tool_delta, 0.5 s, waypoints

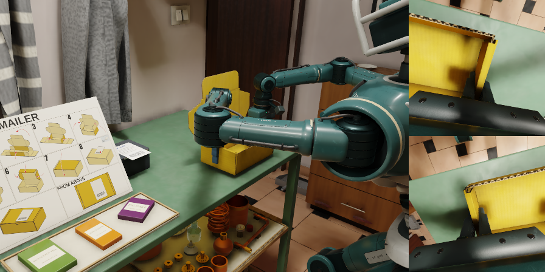R 214 542 1290, 0 100 -1, -66 -1 -75, 9. L 55 553 1137, -1 100 0, -66 0 -75, 9. Base. Camera 1359, 1 38 92, 100 -2 0

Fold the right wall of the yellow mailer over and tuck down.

R500500500500500499499 L500500500501500500499 B500569501
